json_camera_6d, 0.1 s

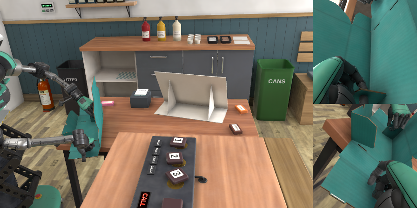R -352 254 1398, 4 84 55, -15 -54 83, 30, tips 16 15 107, 16 77 107, 6 44 75, -10 40 67, -21 39 60. L -371 81 1694, 52 74 43, -48 -16 86, 0, tips 14 -35 106, 20 -49 106, 6 -46 61, -10 -43 56, -22 -42 51. Base. Camera 814, -5 -90 -43
{"right": {"position": [-0.352, 0.254, 1.398], "rotation": [-0.988, 0.111, -0.106, -0.150, -0.537, 0.830], "gripper": 0.030, "thumb": [0.016, 0.015, 0.107], "index": [0.016, 0.077, 0.107], "middle": [0.006, 0.044, 0.075], "ring": [-0.010, 0.040, 0.067], "little": [-0.021, 0.039, 0.060]}, "left": {"position": [-0.371, 0.081, 1.694], "rotation": [-0.706, 0.655, -0.269, -0.478, -0.161, 0.864], "gripper": 0.000, "thumb": [0.014, -0.035, 0.106], "index": [0.020, -0.049, 0.106], "middle": [0.006, -0.046, 0.061], "ring": [-0.010, -0.043, 0.056], "little": [-0.022, -0.042, 0.051]}, "base": [0.000, 0.000, 0.000]}

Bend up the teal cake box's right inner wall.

{"right": {"position": [-0.350, 0.246, 1.401], "rotation": [-0.988, 0.105, -0.110, -0.146, -0.460, 0.876], "gripper": 0.027, "thumb": [0.015, 0.018, 0.106], "index": [0.016, 0.077, 0.107], "middle": [0.006, 0.044, 0.075], "ring": [-0.010, 0.040, 0.067], "little": [-0.021, 0.039, 0.060]}, "left": {"position": [-0.369, 0.098, 1.706], "rotation": [-0.715, 0.642, -0.277, -0.483, -0.167, 0.860], "gripper": 0.000, "thumb": [0.020, -0.048, 0.097], "index": [0.024, -0.031, 0.092], "middle": [0.006, -0.045, 0.062], "ring": [-0.010, -0.044, 0.055], "little": [-0.021, -0.041, 0.051]}, "base": [0.000, 0.000, 0.000]}
